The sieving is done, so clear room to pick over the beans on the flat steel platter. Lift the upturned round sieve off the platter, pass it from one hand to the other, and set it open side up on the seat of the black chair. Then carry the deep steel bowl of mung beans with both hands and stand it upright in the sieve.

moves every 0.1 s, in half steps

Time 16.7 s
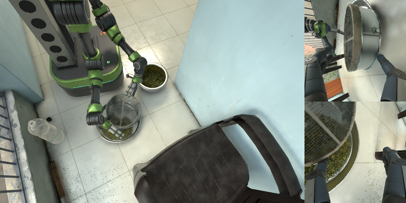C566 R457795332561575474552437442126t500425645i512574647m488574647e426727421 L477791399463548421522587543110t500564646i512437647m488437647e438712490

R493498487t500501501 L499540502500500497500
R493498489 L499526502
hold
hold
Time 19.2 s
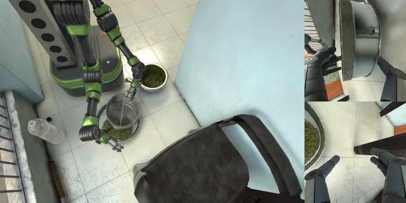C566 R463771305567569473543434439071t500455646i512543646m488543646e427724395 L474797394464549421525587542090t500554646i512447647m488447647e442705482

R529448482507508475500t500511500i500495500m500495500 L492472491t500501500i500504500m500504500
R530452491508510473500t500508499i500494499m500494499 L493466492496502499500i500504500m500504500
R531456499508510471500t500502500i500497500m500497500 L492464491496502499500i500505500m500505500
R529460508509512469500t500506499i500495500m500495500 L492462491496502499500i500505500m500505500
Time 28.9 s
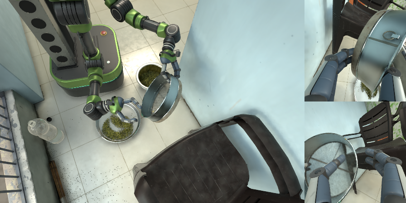C566 R493700329588478458463525410047t500468646i512531646m488531646e426727422 L539697376529551419417472453019t500529643i512494647m488492647e467681479

R542536498497504500500t500505500
R549536492497504500500t500505500i500495500m500495500
R551530489t500505500i500495500m500495500
R548526487t500505500i500495500m500495500
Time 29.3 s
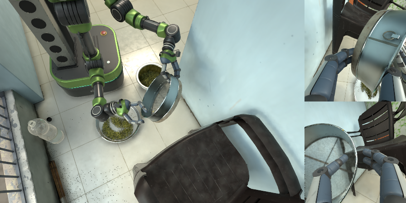C566 R501706328587478456461523411035t500474646i512526646m488526646e425727421 L539697376529551419417472453019t500529643i512494647m488492647e467681479

R544520489t500505500i500495500m500495500
R537516488t500505500i500495500m500495500
R525510494t500505500i500495500m500495500 Lt500488499i500528480m500531479
R512504497t500505500i500495500m500495500
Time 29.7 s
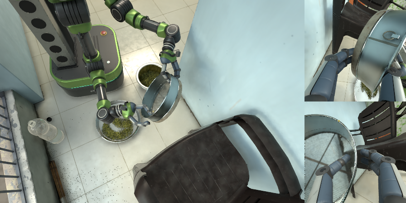C566 R507709326587478456461523411023t500480646i512520646m488520646e426727417 L539697376529551419417472453019t500529643i512494647m488492647e467681479

Rt500505500i500495500m500495500
Rt500505500i500495500m500495500
Rt500505500i500495500m500495500
Rt500505500i500495500m500495500
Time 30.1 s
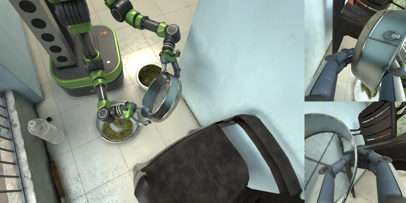C566 R507709326587478456461523411012t500485646i512515646m488515646e426727417 L539697376529551419417472453019t500529643i512494647m488492647e467681479

Rt500505500i500495500m500495500
Rt500505500i500495500m500495500
Rt500505500i500495500m500495500
Rt500505500i500495500m500495500
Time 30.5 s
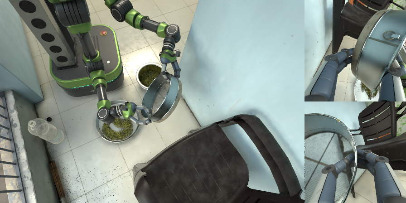C566 R507709326587478456461523411001t500491646i512509647m488510647e426727417 L539697376529551419417472453019t500529643i512494647m488492647e467681479

Rt500504500i500495500m500500499
Rt500505498i500496498m500496498
Rt500515492i500488494m500487494
Rt500524484i500481489m500479490
Rt500526482i500478488m500477488 L499498502t500494499i500515491m500517491
Rt500525483 Lt500499500i500499500m500501500
Lt500502500i500498500m500499500
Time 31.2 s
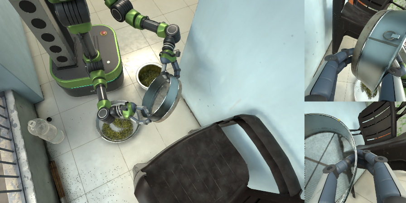C566 R507709326587478456461523411000t500494644i512507646m488509646e426727417 L539698376529551419417472453020t500530643i512494647m488491647e467681479

Rt500525485 Lt500503501i500497500m500498500
Lt500504500i500498499m500498499
Lt500509501i500489499m500489499
Lt500520501i500476498m500475498
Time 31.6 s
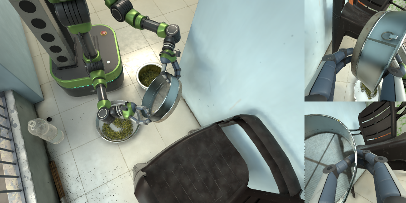C566 R507709326587478456461523411000t500494644i512507646m488509646e426727417 L539698376529550419417471453030t500534643i512488647m488487647e467681480

Lt500521501i500470498m500470498
Lt500514501i500478499m500480499
Ri500483491m500472486 Lt500505501i500489500m500492500
Lt500500501i500498501
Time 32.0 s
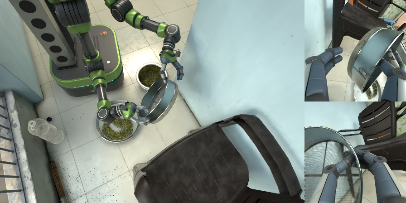C566 R507709326587478456461523411000t500494644i512505645m488512647e426727417 L539697376529550419417471453075t500554645i512462646m488461646e467681480

L497498500501498498500t500498501
L497498500504494498500
L497498500505492496500t500498500
L499498502506488495500
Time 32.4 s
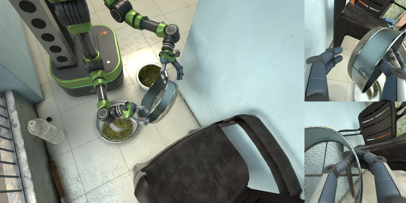C566 R507709326587478456461523411000t500494644i512505645m488512647e426727417 L539697376531551420418473450073t500552646i512462647m488462646e466682480

L499498502505486494500
L499496502506486492500
L499496502506486492500
Rt500524485m500471485 L497496500508486493500
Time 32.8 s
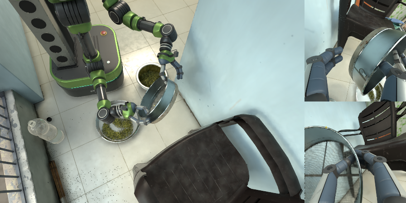C566 R507709326587478456461523411000t500494644i512505645m488512647e426727417 L539697376539553425421478443072t500551646i512462647m488462646e463686480

L497496500506486495500
L486490505505488496500
L471480511
L451464520
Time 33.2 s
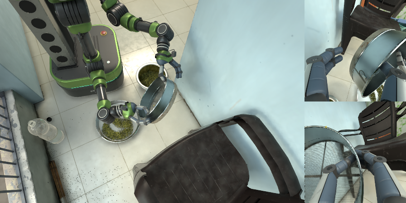C566 R507709326587478456461523411000t500495644i512505646m488512647e426727417 L538696377545554429424482437072t500551646i512462647m488462646e460689480

L434452532
L439458552500502497500
L460480578501506493500t500499500
R505492491505502504500 L478518594504512485500t500498500
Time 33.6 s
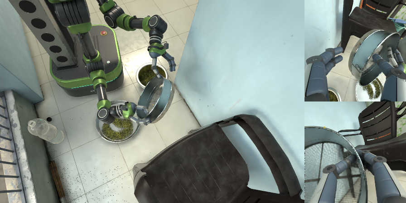C566 R507709326587478456461523411000t500495644i512505646m488512647e426727417 L529690384546554429424483438072t500551646i512462647m488462646e455698484

R515484474507504511500t500523486m500470483 L481558599504518478500t500497500
R532470449514506521500 L476586596505522474500t500495500
R546458424519508530500 L473600596507524472500t500494500
R557446405523512536500 L471602596508524473500t500493500
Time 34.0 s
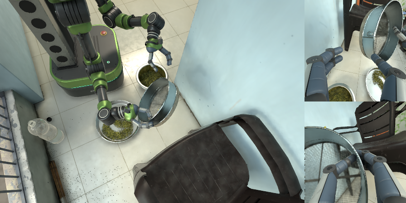C566 R512706319588490453457524413000t500495644i512505646m488512647e428726411 L526702401545549426416496446068t500547645i512462647m488462646e449708495

R560440394523514538500 L471602596508524473500t500493500
R563436390523518538500 L472600598508522476500t500494500
R564434388525518537500 L471600599508522476500
R566434389525520537500 L471598599510522477500
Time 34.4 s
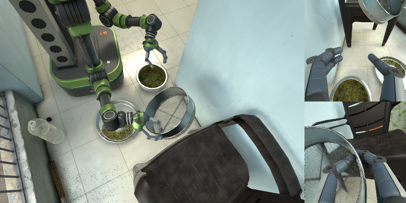C566 R522697301583515446444523420000t500495644i512505646m488512647e436722392 L521719417542546422410511458061t500540646i512462647m488462646e440716506

R566434389526520538500 L473598600510522477500
R568436390528520539500 L473596600510522480500
R570436390528520542500 L473596600510520480500
R568440396531522545500 L473596600509520482500
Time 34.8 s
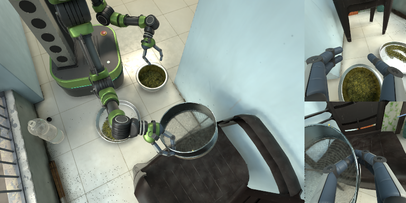C566 R533688282571541442431521430000t500494644i512505646m488511647e449710370 L517735433538546419408524470060t500539646i512462647m488462646e433720514

R564442405532522547500 L473596600511520483500
R554450421533522546500 L471596602512520481500
R545458436533522546500 L471596602512520481500
R531468453529520541500i500484491m500473486 L471596599512520479500
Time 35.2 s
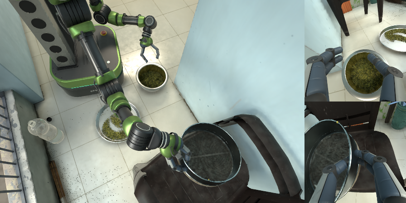C566 R542680267549567444419512443000t500492645i512505645m488510646e463689353 L512751450534546418408535482060t500539646i512462647m488462646e426723520

R521476470523514533500 L471598599513520477500
R511484486516510522500 L471600596515522471500
L470600593517524465500
L469596585518528458500
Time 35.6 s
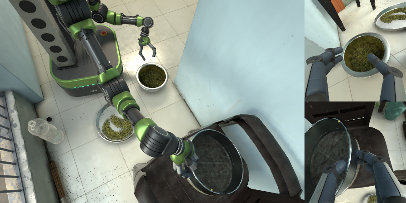C566 R545678263534579449414505450000t500492645i512505645m488509645e470675347 L508768466531547417413550497060t500539646i512462647m488462646e421724524

L472588572518530451500
L473576558519532446500
L480560542521534443500
L481546531521534443500
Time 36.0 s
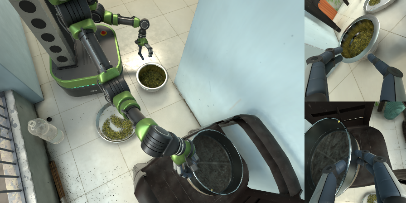C566 R545678263533580450414504450000t500492645i512505645m488509645e471675347 L504782477530547417433572516060t500539646i512462647m488462646e415726525

L485534519520534442500
L486526512519534444500
L489516507519534446500
L491512505517530452500
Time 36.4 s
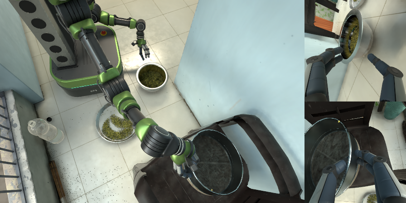C566 R545678263533580449414504450000t500492645i512505645m488509645e471675347 L502787480528546416464586535060t500539646i512462647m488462646e408726526

L493506502514522463500
L494504501508514473500
Rt500527484i500485492m500475487
L498500499502504494500
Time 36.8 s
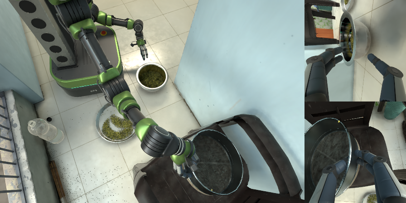C566 R545678263533580449414504450000t500492645i512505645m488509646e471675347 L501788480527546416484589544060t500539646i512462647m488462646e404727526

L500498500
hold
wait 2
R497496500
R498496499
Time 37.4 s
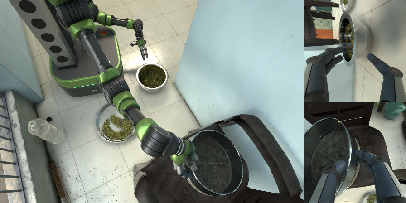C566 R545678263533580449414504450000t500492645i512505645m488509646e471675347 L501788480527547416485588544060t500539646i512462647m488462646e405727526

hold
hold
hold
R497510508505500494500
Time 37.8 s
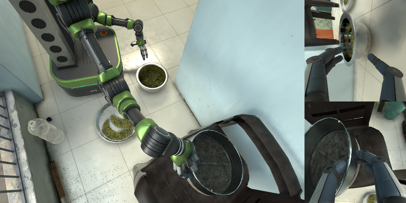C566 R545678263533580450414504450000t500492645i512505645m488509646e471675347 L501788480527547416485588544060t500539646i512462647m488462646e405727526

R495528516510500487500
R492548524514502483500
R492558527516502479500
R493560525515502481500t500527483i500485493
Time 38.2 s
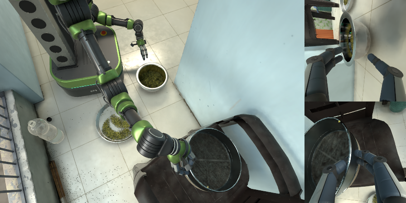C566 R544686267540580455414515451000t500492645i512505645m488509646e468681349 L501788480527547416485588544060t500539646i512462647m488462646e405727526

R495560519511502486500
R496552512506502489500
R495546506
R493540502
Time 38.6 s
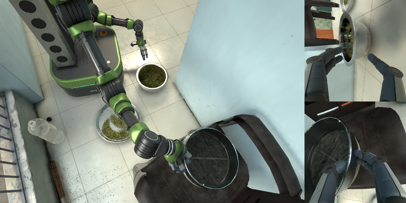C566 R544696268543579457414521453000t500492645i512505645m488509646e464688352 L501788480527547416485588544060t500539646i512462647m488462646e405727526

R492536501501500498500
R490534500
R490532500m500477488
R492532501
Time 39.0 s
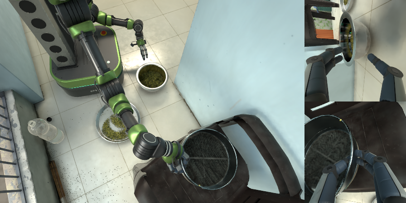C566 R542702268543579458414522453000t500493645i512506646m488508645e463690354 L501788480527547416485588544060t500539646i512462647m488462646e405727526

R493530499
hold
R496508499t500527483i500483492
hold
hold
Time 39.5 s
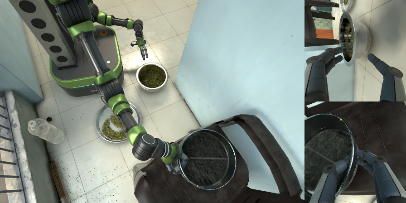C566 R542705268544579457415522453000t500493645i512506646m488507645e462692355 L501788480527547416485588544060t500539646i512462647m488462646e405727526

R499500502
hold
R499502502499500502500t500520489i500488494m500484493
Rt500506497i500496498m500495498
Rt500499500i500501500m500501500
Rt500498500i500502500m500502500
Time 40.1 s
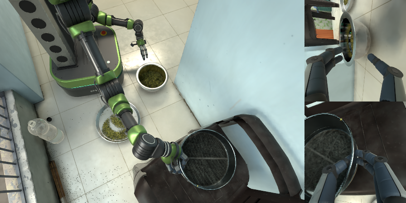C566 R542705268543579457414521453000t500491645i512507646m488508646e462692355 L501788480527547416485589544060t500539646i512462647m488462646e405727526

Rt500497500i500503500m500503500
Rt500496500i500505500m500505500
Rt500486500i500514501m500514501
Rt500479500i500521501m500521501
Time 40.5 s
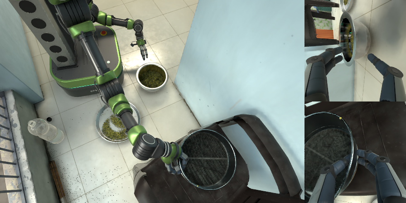C566 R542706268543579457414521453010t500486645i512512646m488514646e462692355 L501788480527547416485588544060t500539646i512462647m488462646e405727526

Rt500474500i500527501m500527501
Rt500472500i500529500m500529500
Rt500472500i500529500m500530500
Rt500472500i500529500m500530500
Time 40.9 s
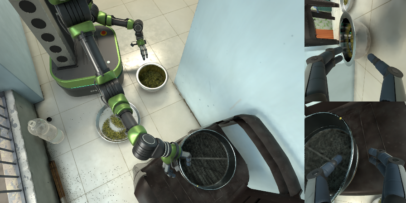C566 R542706268543579457414521453074t500454646i512544647m488545647e462692355 L501788480527547416485588544060t500539646i512462647m488462646e405727526

Rt500478499i500524499
Rt500485499m500513499
hold
Rt500497500
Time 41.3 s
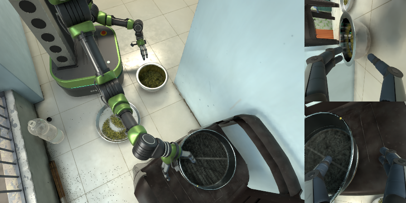C566 R542706268543579457414521453118t500432645i512567647m488567647e462692355 L501788480527547416485588544060t500539646i512462647m488462646e405727526

hold
R500496500
R500494500
R500492500
R497488500
R498470499
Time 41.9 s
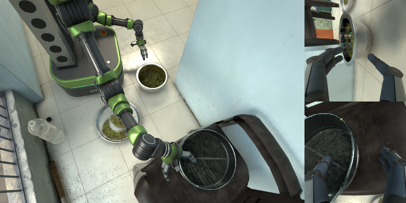C566 R542705268543579457414521453120t500431645i512568646m488567647e462692355 L501788480527547416485588544060t500539646i512462647m488462646e405727526

R498452496
R499432492
R493422499
R478424528497500498500
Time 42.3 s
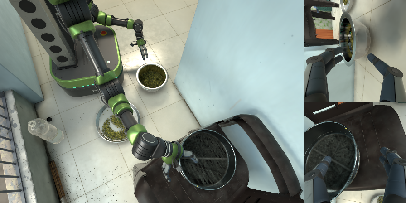C566 R542696267543579457414521453120t500431645i512568646m488567647e463688352 L501788480527547416485588544060t500539646i512462647m488462646e405727526

R464434563494498495500
R454454598488498496500
R455474620484500498500
R464496634476500502500
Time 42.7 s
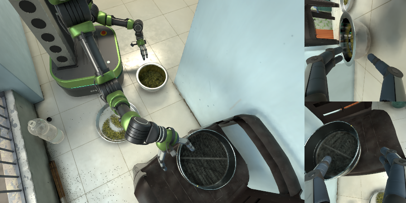C566 R536687280545576453415520451120t500431645i512568646m488567647e460697359 L501788480527547416485588544060t500539646i512462647m488462646e405727526

R477516637468502505500
R494540632459504511500
R505558618451508518500
R513570594446508527500
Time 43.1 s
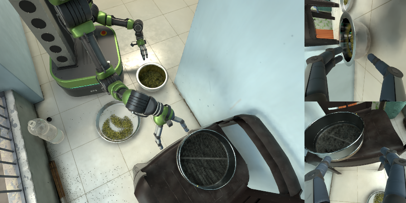C566 R534692301540566437413505450120t500431645i512568646m488567647e456712379 L501788480527547416485588544060t500539646i512462647m488462646e405727526

R514574569443510531500
R513574548445508535500
R511572534445508538500
R509566525446506539500
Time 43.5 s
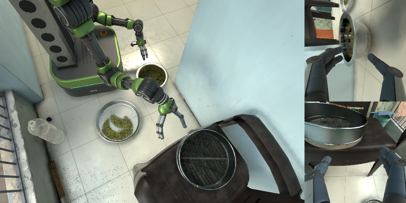C566 R536704310525549416413473459120t500431645i512568646m488568647e452720396 L501788480527547416485588544060t500539646i512462647m488462646e405727526

R507562521447506542500
R505556516447504542500
R505552516447504542500
R505548516447502542500
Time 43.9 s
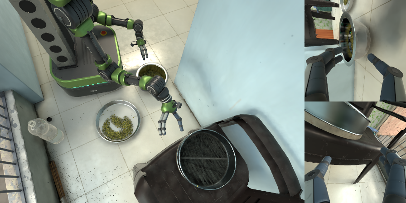C566 R537714313512526404423442474120t500431645i512568646m488568647e449723404 L501788480527547416485588544060t500539646i512462647m488462646e405727526

R504544518447500542500
R505542519448498543500
R505540519450498542500
R507538521448498541500
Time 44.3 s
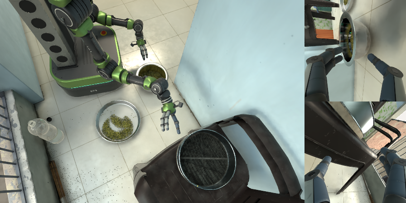C566 R538721315509500400440420495120t500431645i512568646m488568647e446724408 L501788480527547416485588544060t500539646i512462647m488462646e405727526

R506538522448496541500
R506538525445496541500
R506540525445494541500
R505544526445494538500
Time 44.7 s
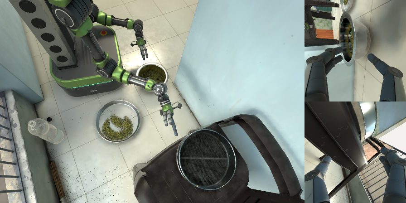C566 R539727319514473405461410520120t500431645i512568646m488568647e445724410 L501788480527547416485588544060t500539646i512462647m488462646e405727526

R504546524446492537500
R509552512447490532500
R515552491452490529500
R527542465468494518500
